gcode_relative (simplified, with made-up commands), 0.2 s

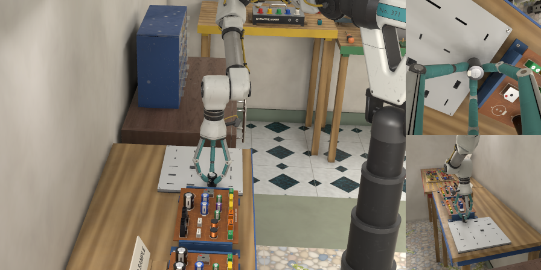R 279 -418 34, 0 0 -100, 70 71 0, 21, tips 0 -15 196, 12 16 200, -14 8 200. Base. Camera 1445 789 1033, -61 -65 -45, -74 67 2

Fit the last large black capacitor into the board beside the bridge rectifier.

G91 G1 X3.2 Y3.6 Z-0.2 A-4.8 B4.9 C-0.4 S53.4
